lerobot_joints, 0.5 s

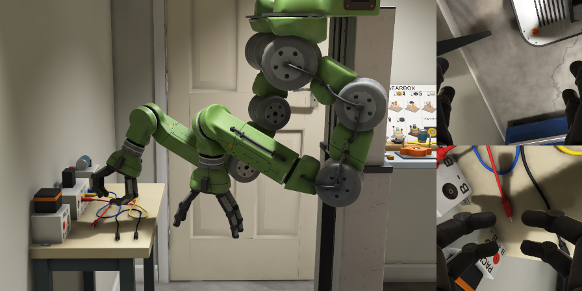R joints -13 -2 18 108 140 119 -9, 531 -95 67, 44 10 -89, -86 34 -39, 23, tips 18 -20 131, 18 20 131, -18 20 131, -18 -20 131. L joints -21 -61 61 117 124 148 121, 256 113 76, 4 -9 -100, -93 35 -7, 126, tips 18 74 147, 18 -74 147, -18 -74 147, -18 74 147. Torso joints 665. Base. Camera 281 1348 550, -4 -97 -22, -100 4 1
{"right_j1.pos": -12.7, "right_j2.pos": -2.0, "right_j3.pos": 17.7, "right_j4.pos": 108.2, "right_j5.pos": 139.5, "right_j6.pos": 119.5, "right_j7.pos": -9.1, "right_grip.pos": 19, "right_thumb_x.pos": 18.0, "right_thumb_y.pos": -19.6, "right_thumb_z.pos": 130.5, "right_index_x.pos": 18.4, "right_index_y.pos": 19.8, "right_index_z.pos": 130.8, "right_middle_x.pos": -18.4, "right_middle_y.pos": 19.7, "right_middle_z.pos": 130.9, "right_ring_x.pos": -18.4, "right_ring_y.pos": -19.9, "right_ring_z.pos": 130.9, "left_j1.pos": -20.5, "left_j2.pos": -61.0, "left_j3.pos": 60.8, "left_j4.pos": 116.9, "left_j5.pos": 124.0, "left_j6.pos": 148.3, "left_j7.pos": 121.2, "left_grip.pos": 100, "left_thumb_x.pos": 18.4, "left_thumb_y.pos": 74.0, "left_thumb_z.pos": 146.6, "left_index_x.pos": 18.4, "left_index_y.pos": -74.1, "left_index_z.pos": 146.5, "left_middle_x.pos": -18.4, "left_middle_y.pos": -74.1, "left_middle_z.pos": 146.5, "left_ring_x.pos": -18.4, "left_ring_y.pos": 74.1, "left_ring_z.pos": 146.5, "t1.pos": 665.0, "forward.pos": 0.0, "left.pos": 0.0, "turn_left.pos": 0.0}

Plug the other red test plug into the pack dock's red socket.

{"right_j1.pos": -11.9, "right_j2.pos": 14.0, "right_j3.pos": 16.9, "right_j4.pos": 81.8, "right_j5.pos": 128.6, "right_j6.pos": 133.0, "right_j7.pos": -25.4, "right_grip.pos": 18, "right_thumb_x.pos": 18.1, "right_thumb_y.pos": -19.3, "right_thumb_z.pos": 130.5, "right_index_x.pos": 18.4, "right_index_y.pos": 20.0, "right_index_z.pos": 130.3, "right_middle_x.pos": -18.4, "right_middle_y.pos": 19.9, "right_middle_z.pos": 130.9, "right_ring_x.pos": -18.4, "right_ring_y.pos": -18.6, "right_ring_z.pos": 130.9, "left_j1.pos": -20.6, "left_j2.pos": -61.1, "left_j3.pos": 60.8, "left_j4.pos": 117.0, "left_j5.pos": 124.0, "left_j6.pos": 148.2, "left_j7.pos": 121.3, "left_grip.pos": 100, "left_thumb_x.pos": 18.4, "left_thumb_y.pos": 74.0, "left_thumb_z.pos": 146.6, "left_index_x.pos": 18.4, "left_index_y.pos": -74.1, "left_index_z.pos": 146.5, "left_middle_x.pos": -18.4, "left_middle_y.pos": -74.1, "left_middle_z.pos": 146.5, "left_ring_x.pos": -18.4, "left_ring_y.pos": 74.1, "left_ring_z.pos": 146.5, "t1.pos": 665.0, "forward.pos": 0.0, "left.pos": 0.0, "turn_left.pos": 0.0}
